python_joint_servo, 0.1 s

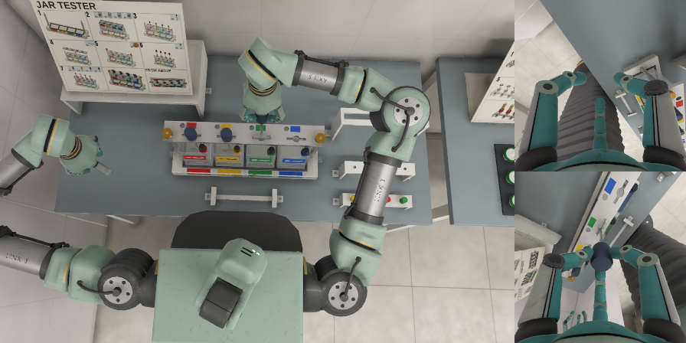R joints 111 21 -89 99 -109 117 40, 451 -49 404, 0 0 -100, -100 0 0, 28, tips 0 -20 146, 20 12 146, -19 11 146. L joints 114 82 -104 129 -120 117 7, 330 393 300, 0 -1 -100, 100 -2 0, 47, tips 0 31 147, 27 -16 147, -27 -16 147. Torso joints 417. Base. Camera 80 -44 1283, 24 0 -97, 3 -100 0
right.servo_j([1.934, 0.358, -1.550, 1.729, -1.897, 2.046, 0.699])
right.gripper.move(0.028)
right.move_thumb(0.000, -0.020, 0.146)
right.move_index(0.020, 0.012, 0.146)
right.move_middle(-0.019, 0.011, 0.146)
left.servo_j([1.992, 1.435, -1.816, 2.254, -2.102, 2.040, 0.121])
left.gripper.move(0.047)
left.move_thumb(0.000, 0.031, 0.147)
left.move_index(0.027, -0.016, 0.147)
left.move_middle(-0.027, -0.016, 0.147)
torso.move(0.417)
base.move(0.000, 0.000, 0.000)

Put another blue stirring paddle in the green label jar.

right.servo_j([1.930, 0.369, -1.546, 1.741, -1.901, 2.036, 0.695])
right.gripper.move(0.013)
right.move_thumb(0.000, -0.003, 0.138)
right.move_index(-0.001, 0.000, 0.135)
right.move_middle(0.003, -0.002, 0.134)
